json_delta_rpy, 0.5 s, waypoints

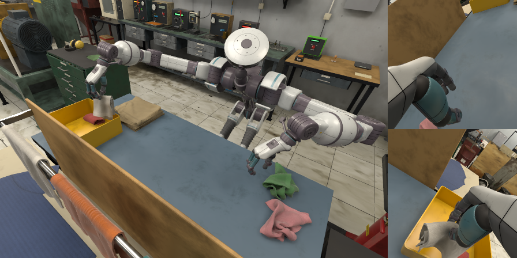R 796 -555 249, 1 1 -100, 100 -1 1, 3, tips 16 48 151, 30 70 154, 6 72 155. L 638 358 165, 0 0 -100, -82 57 0, 46, tips 21 -25 153, 30 -91 155, 6 -91 154. Base. Camera 1312 462 825, -65 -45 -61, -60 80 5

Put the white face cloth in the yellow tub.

{"right": {"position": {"x": 1.0, "y": 0.0, "z": -54.4}, "rotation": {"roll": 0.0, "pitch": -0.1, "yaw": -0.1}, "grip": 0.00, "thumb": {"thumb_x": 8.4, "thumb_y": 24.7, "thumb_z": -9.9}, "index": {"index_x": -0.7, "index_y": -16.8, "index_z": -7.2}, "middle": {"middle_x": 0.2, "middle_y": -10.9, "middle_z": -4.9}}, "left": {"position": {"x": 0.0, "y": 0.0, "z": -0.4}, "grip": 0.40, "thumb": {"thumb_x": 0.2, "thumb_y": -0.1, "thumb_z": 0.0}, "index": {"index_x": 0.0, "index_y": 0.3, "index_z": 0.0}, "middle": {"middle_x": 0.0, "middle_y": -0.2, "middle_z": 0.0}}, "base": {"forward": 0.0, "left": -0.1, "turn_left": 0.0}}
